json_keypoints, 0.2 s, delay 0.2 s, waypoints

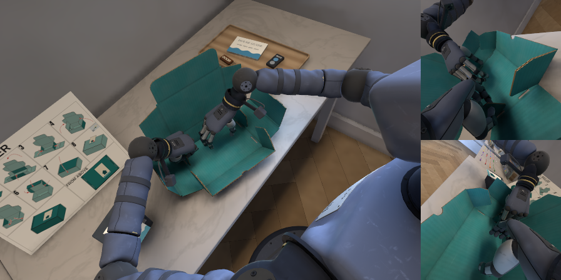R 511 9 58, 1 2 -100, 10 100 2, 68, tips 15 7 124, 21 88 125, 4 91 125, -12 94 122, -28 91 109. L 539 135 45, 23 0 -97, 4 100 1, 0, tips 17 -35 107, 19 -49 108, 7 -46 60, -10 -43 56, -22 -42 51. Base. Camera 88 238 811, 50 -22 -84, -58 -81 -13
{"right": {"points": [510.3, 6.7, 178.2, 507.3, -34.9, 57.4, 515.6, 52.3, 59.0], "thumb": [15.1, 7.3, 124.4], "index": [20.8, 88.4, 125.1], "middle": [4.1, 91.5, 125.1], "ring": [-12.2, 93.6, 121.8], "little": [-27.5, 90.8, 108.6]}, "left": {"points": [511.7, 135.7, 161.4, 539.7, 145.3, 44.7, 538.8, 125.3, 44.5], "thumb": [16.9, -35.3, 106.6], "index": [19.4, -49.3, 107.6], "middle": [6.8, -46.2, 60.4], "ring": [-10.3, -42.8, 55.6], "little": [-21.9, -41.8, 51.1]}, "base": [0.0, 0.0, 0.000]}

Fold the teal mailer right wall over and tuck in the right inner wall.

{"right": {"points": [489.0, 0.9, 219.4, 480.3, -33.4, 97.1, 504.1, 48.1, 102.1], "thumb": [15.2, 6.8, 124.1], "index": [20.9, 86.7, 125.1], "middle": [4.1, 87.0, 125.1], "ring": [-12.2, 89.6, 121.8], "little": [-27.4, 89.4, 109.1]}, "left": {"points": [517.6, 138.2, 148.2, 542.7, 147.5, 30.8, 541.7, 127.5, 30.7], "thumb": [20.6, -58.9, 90.8], "index": [23.9, -32.3, 92.0], "middle": [6.4, -45.5, 62.6], "ring": [-10.4, -43.1, 55.2], "little": [-21.2, -40.5, 52.5]}, "base": [0.2, 0.0, -0.001]}
